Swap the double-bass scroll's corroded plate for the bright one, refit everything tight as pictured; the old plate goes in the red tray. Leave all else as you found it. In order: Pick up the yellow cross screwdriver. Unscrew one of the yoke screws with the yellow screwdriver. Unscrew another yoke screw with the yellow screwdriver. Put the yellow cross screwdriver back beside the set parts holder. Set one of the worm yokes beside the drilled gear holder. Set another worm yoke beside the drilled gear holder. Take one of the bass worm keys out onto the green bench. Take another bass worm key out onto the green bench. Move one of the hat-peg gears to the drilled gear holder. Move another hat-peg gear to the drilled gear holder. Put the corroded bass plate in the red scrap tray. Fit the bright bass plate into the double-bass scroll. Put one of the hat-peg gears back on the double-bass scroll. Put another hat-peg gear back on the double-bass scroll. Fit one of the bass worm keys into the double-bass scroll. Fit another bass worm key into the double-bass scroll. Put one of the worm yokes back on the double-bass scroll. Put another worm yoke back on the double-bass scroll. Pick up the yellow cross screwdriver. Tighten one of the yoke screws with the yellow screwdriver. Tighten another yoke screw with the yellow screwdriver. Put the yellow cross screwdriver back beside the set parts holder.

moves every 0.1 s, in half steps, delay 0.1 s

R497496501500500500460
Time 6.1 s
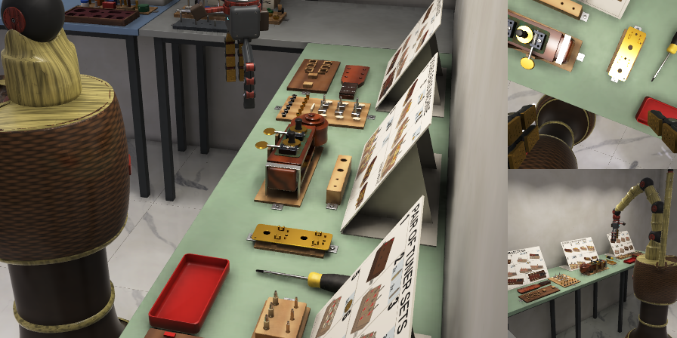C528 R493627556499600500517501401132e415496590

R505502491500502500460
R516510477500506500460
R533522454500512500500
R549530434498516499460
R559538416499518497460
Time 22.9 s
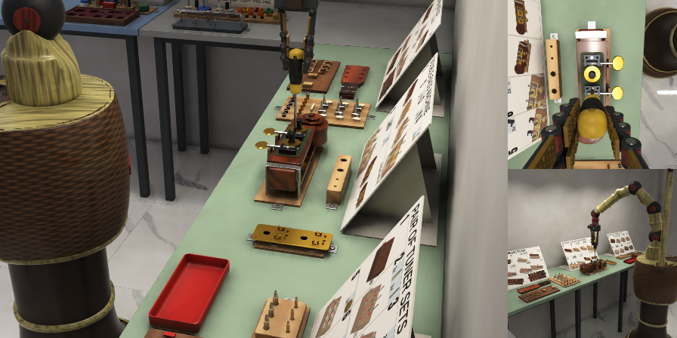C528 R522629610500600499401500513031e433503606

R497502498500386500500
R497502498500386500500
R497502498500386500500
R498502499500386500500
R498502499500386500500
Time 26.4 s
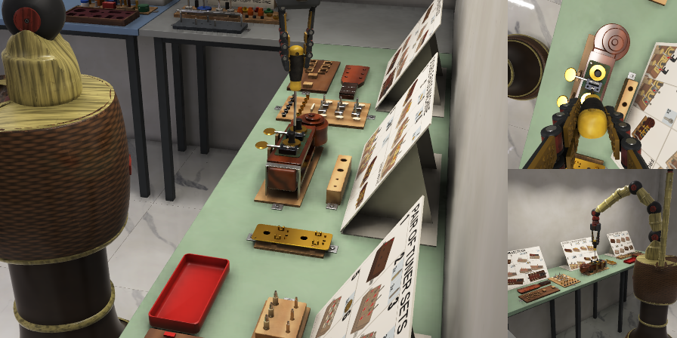C528 R522627609500600501600500498031e432503605

R498496499501618498500
R498496499503618499500
R497496498502616501500
R497496498502616501500
R498498499500616500500
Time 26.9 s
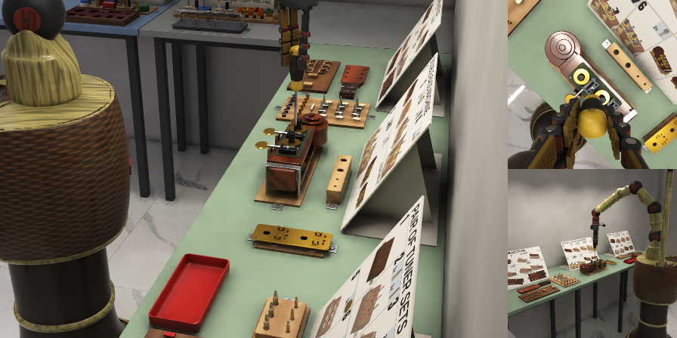C528 R522627609500600500546500411031e432503605

R498498499500618500500
R498496499502618501500
R498496499503618499500
R497496498501618498500
R497496498500616500500
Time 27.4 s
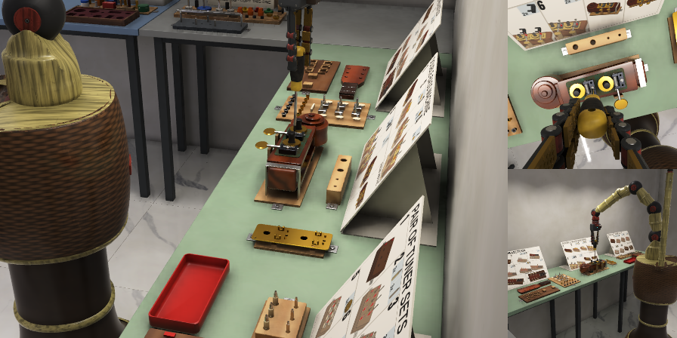C528 R522627610500600500444500417031e432503605

R498496499500616500500
R498496499502618501500
R498496499502610501500
R498496499500570500500
hold
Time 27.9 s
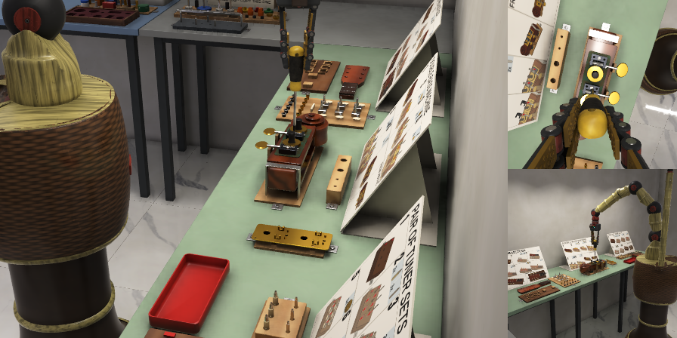C528 R522627610499600500400499507031e432503605

hold
R497496498501500498500
hold
Re515498502
hold
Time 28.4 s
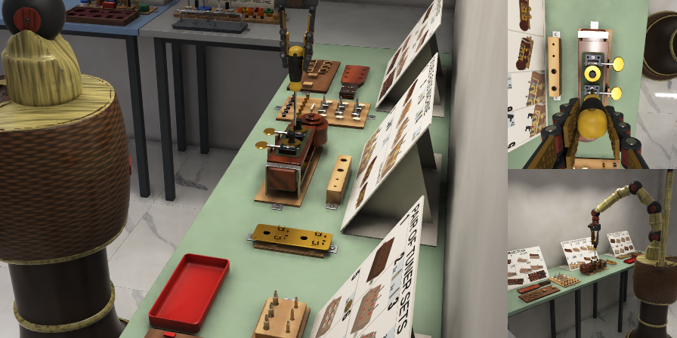C528 R522627610500600500402500519031e432503605

hold
R498502499
R497506498
R498508496
R499506497500494500500
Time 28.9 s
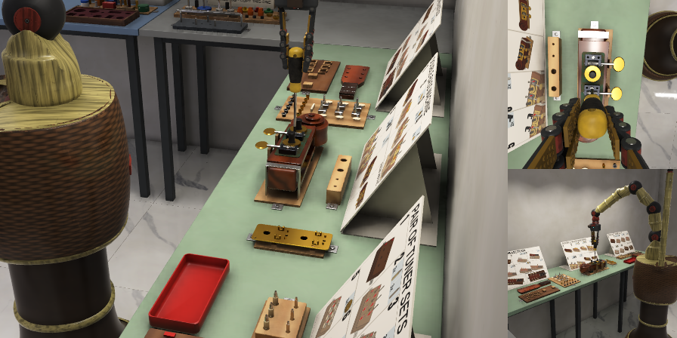C528 R522628609500600500402500518031e433503605

R498502499500454500500
R498502499498408499500
R498502499498386499500
R498502499500382500500
R498502499500382500500
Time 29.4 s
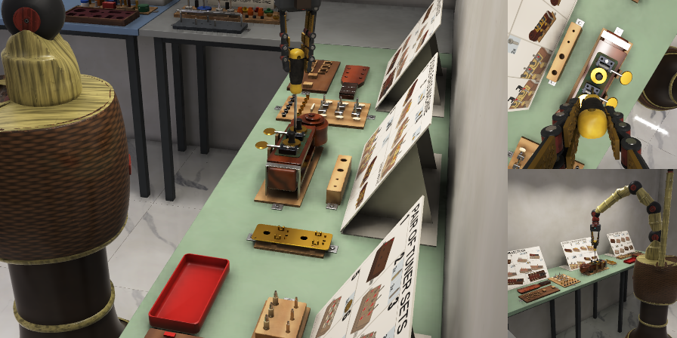C528 R522629609500600500406500465031e433503606

R498502499498382499500
R497502498498382499500
R497502498498382499500
R497502498500382500500
R498502499498380499500
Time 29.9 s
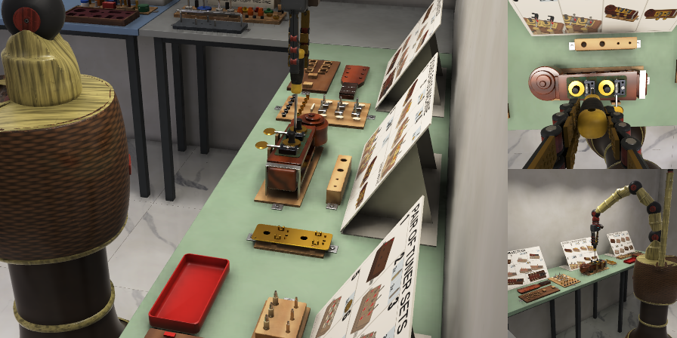C528 R522629609501600500485500401031e433503605

R498502499498380499500
R498502499498382499500
R498502499498382499500
R498502499498382499500
R497502498498382499500
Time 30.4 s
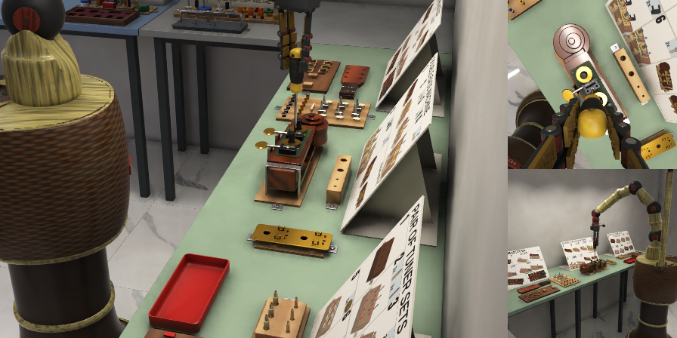C528 R522628609500600501580500440031e433503605

R497502498498382499500
R497502498498382499500
R498502499498380499500
R498502499500380500500
R497502498500382500500
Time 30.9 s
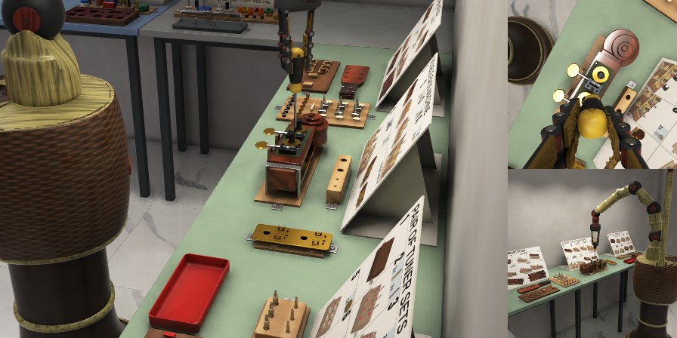C528 R522628609500600501591500541031e433503605

R497502498499382497500
R497502498499390497500
R497502498500428500500
R498502499500472500500
hold
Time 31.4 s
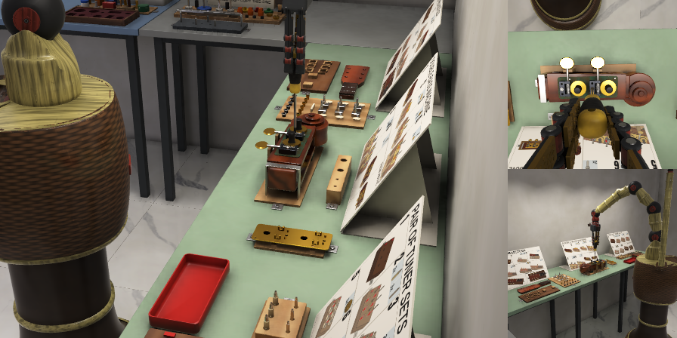C528 R522628609499600501521500598031e434503605

hold
R497494498
R498486499501508498500
R498484499500548500500
R497490501500592500500
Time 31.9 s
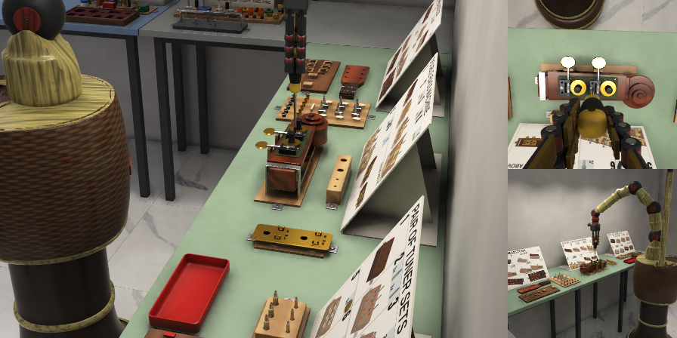C528 R523628609499600501521499598031e433503605

R496496500500612500500
R497496498500616500500
R499496497500616500500
R498496499501616498500
R498496499501616498500
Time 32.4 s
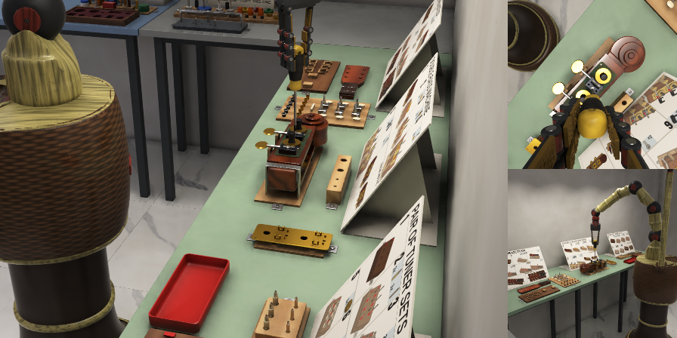C528 R522627609500600501592500539031e432503605

R498496499502618501500
R498496499502618501500
R498496499500616500500
R497496498500616500500
R497496498503618499500
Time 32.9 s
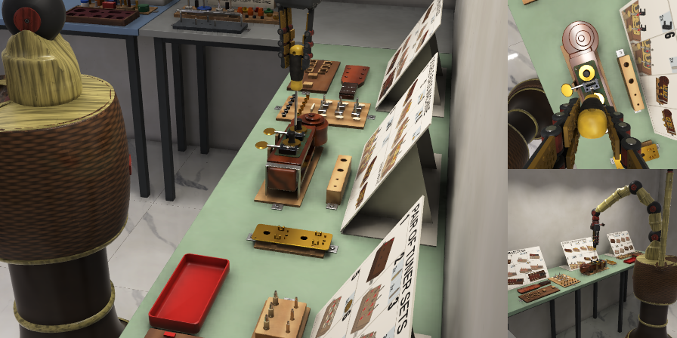C528 R523627609500600500579500439031e432502605

R498496499503618499500
R498496499500616500500
R498498499500616500500
R498498499500618500500
R497496498503618499500
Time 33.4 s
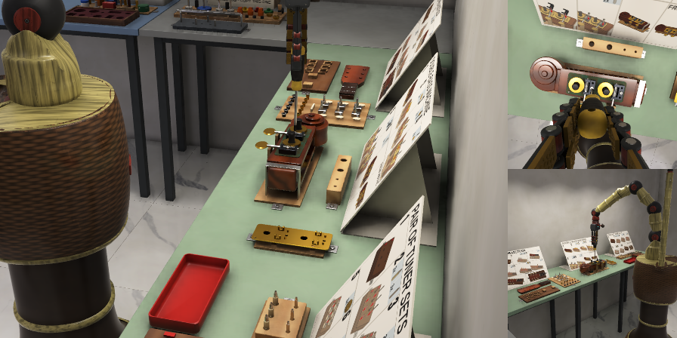C528 R523627609501600499484500401031e432503606

R497496498503618499500
R497496498502616501500
R498496499500616500500
R500496500500618500500
R498496499501610498500
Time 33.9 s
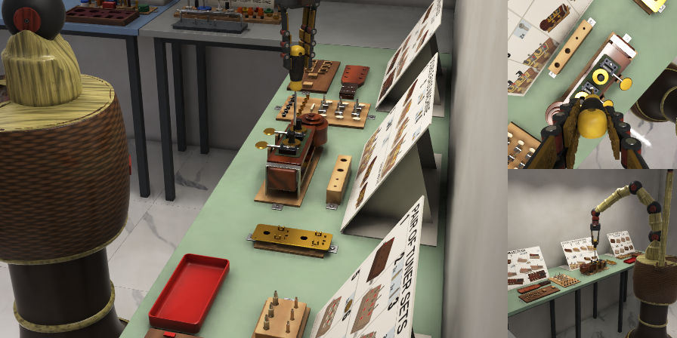C528 R522627609500600499406500467031e432503606

R497496498501570498500
R497496498500526500500
hold
R498498499500500500500
hold
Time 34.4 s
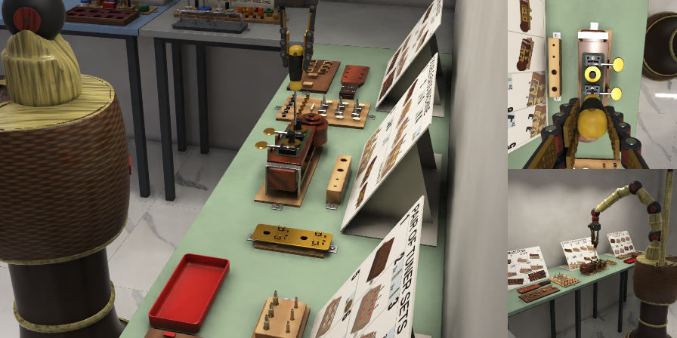C528 R522627609499600499402500519031e432503606

R497500498
R497504498
R498508499
R498508499500492500500
R497504498500454500500
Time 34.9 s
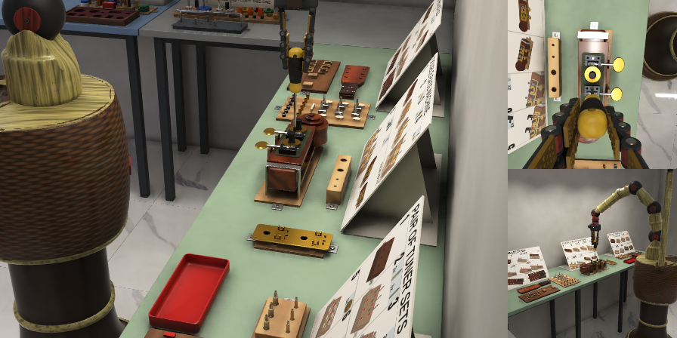C528 R522628609500600499402500519031e433503606

R497502498500410500500
R497502498500386500500
R498502499498382499500
R498502499498382499500
R498502499498382499500
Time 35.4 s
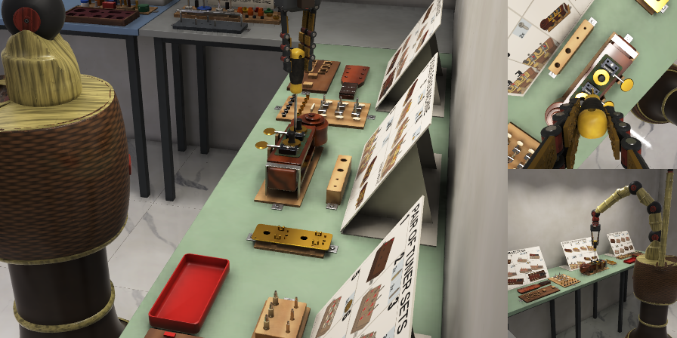C528 R522628609500600500415500447031e433503606

R498502496500380500500
R498502496500380500500
R497502498498382499500
R496502500498382499500
R498502499498382499500
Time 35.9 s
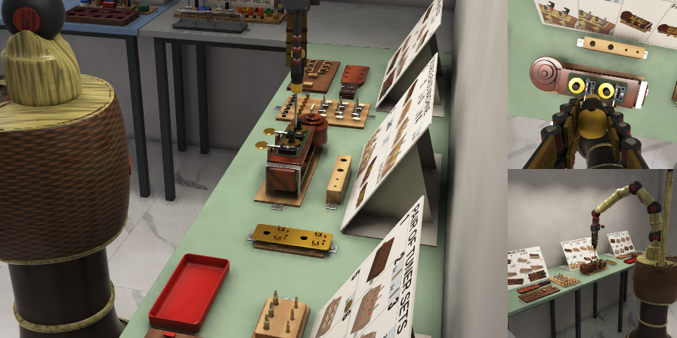C528 R522628609501600501506501400031e432503605

R498502499498382499500
R498502499498382499500
R497502498498380499500
R497502498498380499500
R497502498498382499500
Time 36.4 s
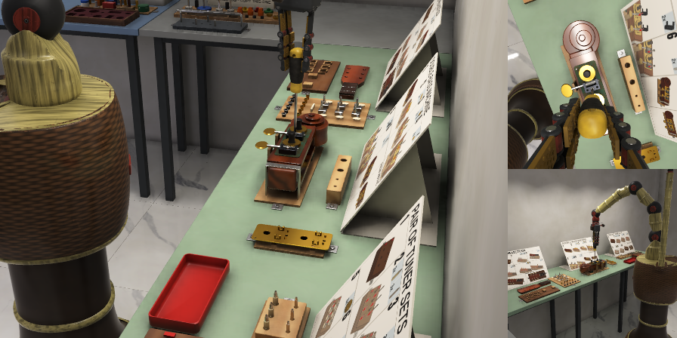C528 R522628609500600501591500458031e433503605

R497502498498382499500
R497502498498382499500
R497502498498380499500
R497502498498380499500
R498502499498382499500
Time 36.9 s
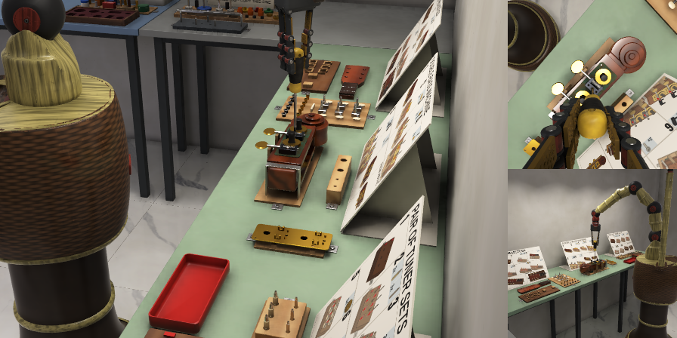C528 R522628609500600501581500559031e433503605

R498502499498390499500
R498502499498428499500
hold
hold
hold
